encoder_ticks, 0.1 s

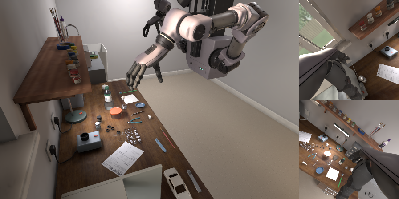R joints 60 93 121 -75 108 -147, 263 -365 1321, 0 0 -100, 100 0 0, 96, tips 15 -12 123, 26 105 124, 5 106 125, -16 106 122, -40 102 103. L joints -22 144 70 -24 48 165, 593 425 1317, 0 0 -100, -100 0 0, 96, tips 15 12 123, 26 -105 124, 5 -106 125, -16 -106 122, -40 -102 103. Torso joints 600. Base. Camera 784 980 1588, -30 -81 -51, -94 35 0
2730,3107,3427,1193,3276,375,96,15,-12,123,26,105,124,5,106,125,-16,106,122,-40,102,103,1794,3691,2850,1779,2592,3923,96,15,12,123,26,-105,124,5,-106,125,-16,-106,122,-40,-102,103,600,0,0,2048

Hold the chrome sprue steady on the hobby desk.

2731,3106,3427,1192,3277,375,96,15,-12,123,26,105,124,5,106,125,-16,106,122,-40,102,103,1794,3691,2850,1779,2591,3923,96,15,12,123,26,-105,124,5,-106,125,-16,-106,122,-40,-102,103,600,0,0,2048
